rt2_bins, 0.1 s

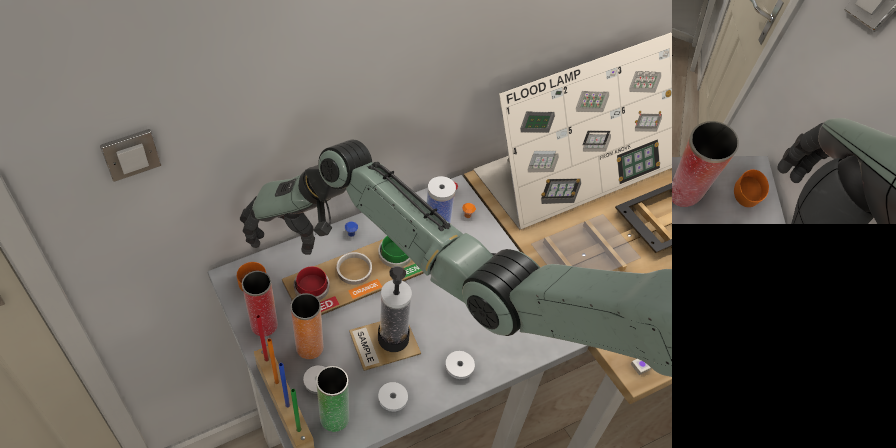R 679 439 148, 0 0 -100, 47 88 0, 79, tips 20 7 149, 31 105 150, 8 105 150, -13 48 80. Camera -217 495 1339, 60 -11 -79, -21 -98 -2

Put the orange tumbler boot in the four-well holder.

0 132 140 131 128 128 121 82 128 128 128 128 128 128 128 128 128 128 128 128
